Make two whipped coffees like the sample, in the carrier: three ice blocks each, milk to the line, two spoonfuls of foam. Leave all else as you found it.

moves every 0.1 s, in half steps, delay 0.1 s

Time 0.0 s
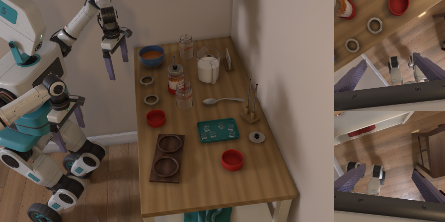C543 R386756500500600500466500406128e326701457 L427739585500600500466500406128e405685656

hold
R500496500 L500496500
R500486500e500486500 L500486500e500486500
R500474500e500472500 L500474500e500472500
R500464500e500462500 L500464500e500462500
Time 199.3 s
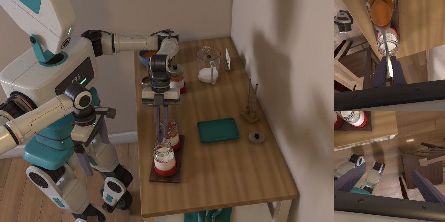C543 R423728449500600500474500403128e365664401 L475741484494591459599500486014e484704580

L504474524458500506500
L505478528456500506500
L505480532456500506500
L503480532458500506500
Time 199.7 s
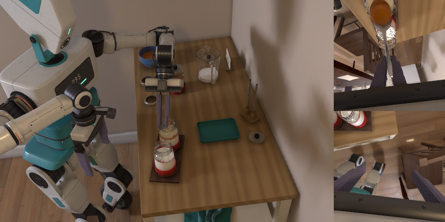C543 R423728449500600500474500403128e365664401 L476736490491572431599500486014e478712603

L503478532458500506500e442512596
L505478532458502506500e440504585
L505478532460502506500
L505482528466500505500
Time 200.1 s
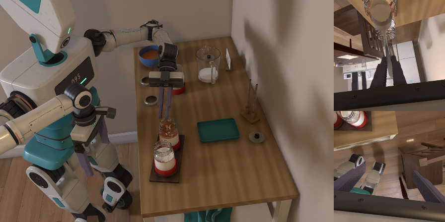C543 R423728449500600500474500403128e365664401 L476731497487546412599500486014e466716625

L504486522474498505500
L503490514484500502500
L503494508490500501500
L502496504
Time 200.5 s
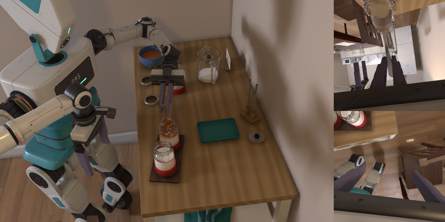C543 R423728449500600500474500403128e365664401 L477728501487530406599500486014e457716634

hold
L498500500
hold
hold
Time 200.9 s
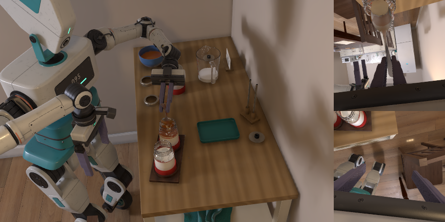C543 R423728449500600500474500403128e365664401 L477728502487529405599501487014e457716634

hold
L500496500
L500492500
L500498500
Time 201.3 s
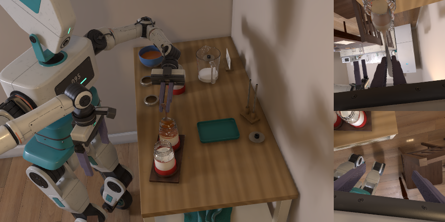C543 R423728449500600500474500403128e365664401 L477728502487529405599501487014e457716634

L500506500
L500502500
L498494500
L498498500
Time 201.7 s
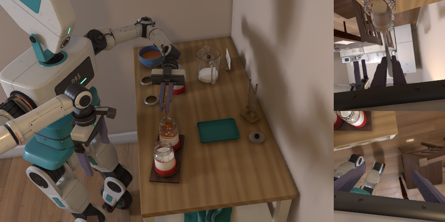C543 R423728449500600500474500403128e365664401 L477728502487529405599501487014e457716634

L500506500
L502502500
L500494500
L500498500
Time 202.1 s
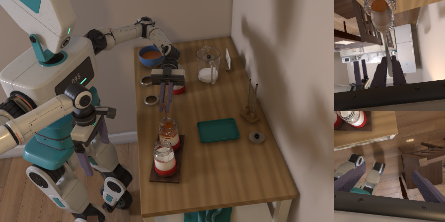C543 R423728449500600500474500403128e365664401 L477728502487529405599501487014e457716634

L500506500
L500502500
L500494500
L500498500
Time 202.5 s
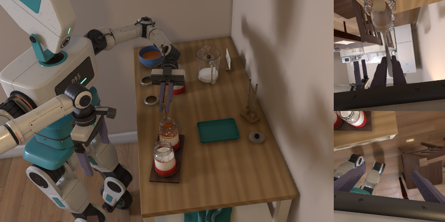C543 R423728449500600500474500403128e365664401 L477728502487529405599501487014e457716634

L500506500
hold
hold
hold
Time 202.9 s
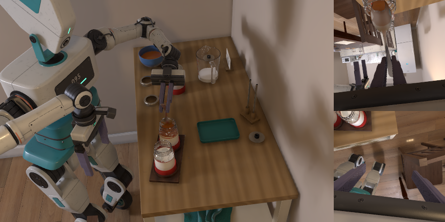C543 R423728449500600500474500403128e365664401 L477728502487529405599501487014e457716634

hold
hold
hold
hold
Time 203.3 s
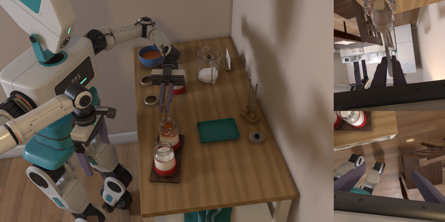C543 R423728449500600500474500403128e365664401 L477728502487529405599501487014e457716634

hold
hold
Le502484504
Le504474504
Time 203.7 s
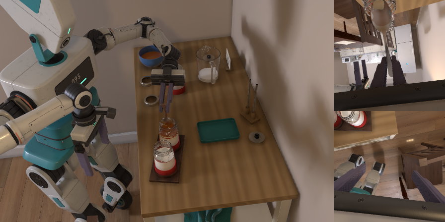C543 R423728449500600500474500403128e365664401 L477728502487529405599501487014e457716634

L500498500e504478502
Le504478502
hold
hold
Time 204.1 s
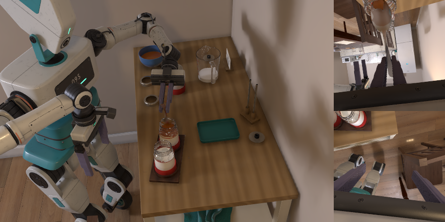C543 R423728449500600500474500403128e365664401 L477728502487529405599501487014e458711635

hold
hold
L499504492508500499500
L496508482518500496500
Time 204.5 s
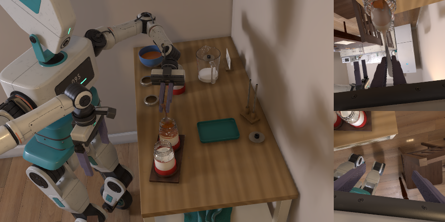C543 R423728449500600500474500403128e365664402 L477728501487530405599501487014e458710635

L493514469534500495500
L494518460546500495500
L498520458550496493500
L498520458550496493500
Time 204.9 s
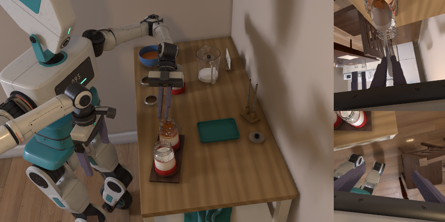C543 R423728449500600500474500403128e365664402 L476732494488555417599501486014e467709625

L498520462552496493500
L497522466552498493500
L497524474552498493500
Re500500500 L496526482550498493500e522448385
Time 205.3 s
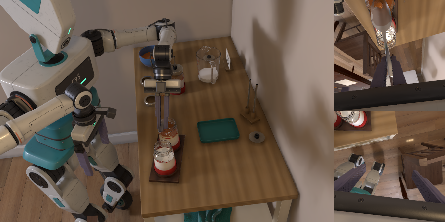C543 R423728449500600500474500403128e365664402 L475736486493583444599500488014e481701600

L497524492548500493500
L496522504542500494500
L499516526528498497500
L501508548514496499500
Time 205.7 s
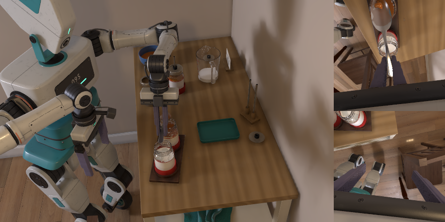C543 R423728449500600500474500403128e365663402 L475742485498597475599499489014e484691577

L502502562506496499500
L501500566502496500500
L502500580502496502500
L502500598502494502500
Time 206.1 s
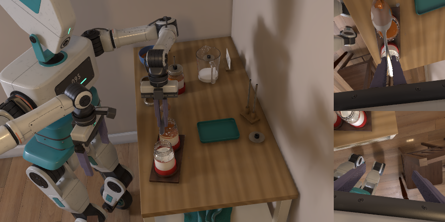C543 R423728449500600500474500403128e365664401 L475742499499598479600499492014e484691585

L503500608500494502500
L503500610500494502500
L503502608502494500500
L503502608502494500500
